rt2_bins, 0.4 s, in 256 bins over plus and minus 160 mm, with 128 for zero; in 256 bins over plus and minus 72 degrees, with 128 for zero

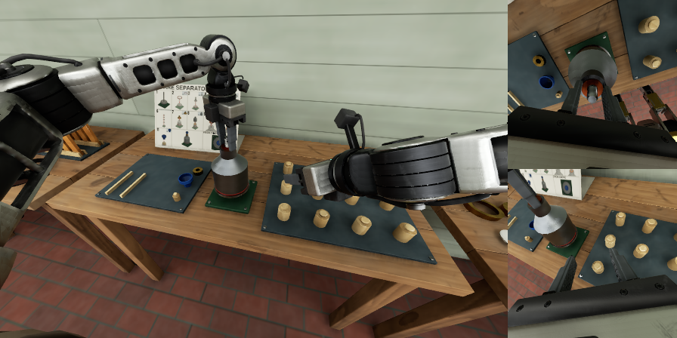R 430 -17 192, 61 45 -65, 59 -81 0, 57. L 510 189 201, 1 1 -100, -54 -84 -1, 34. Camera 123 20 444, 75 18 -63, 23 -97 0

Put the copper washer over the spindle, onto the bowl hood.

0 128 128 128 128 128 128 122 128 128 128 128 128 128 129
